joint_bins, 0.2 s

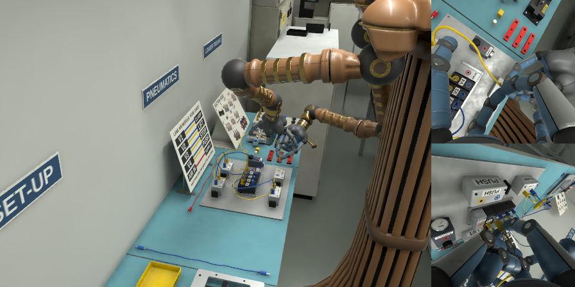R joints -7 -26 43 109 70 -91 -92, 373 -343 148, 42 68 -61, 33 51 79, 0, tips 0 31 136, 14 0 180, 0 -22 88, -13 -1 180. L joints -6 80 -121 98 -123 35 22, 422 -334 230, -1 -49 -87, -17 -86 49, 0, tips 0 8 163, 115 0 177, 0 -7 162, -116 0 177. Torso joints 655. Base. Camera 252 1447 1071, 22 -87 -44, -97 -26 2

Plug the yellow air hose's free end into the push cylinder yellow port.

126 132 130 114 126 131 118 0 128 128 128 128 128 128 128 128 128 128 128 128 124 120 126 116 126 124 124 0 128 128 128 128 128 128 128 128 128 128 128 128 128 128 128 128
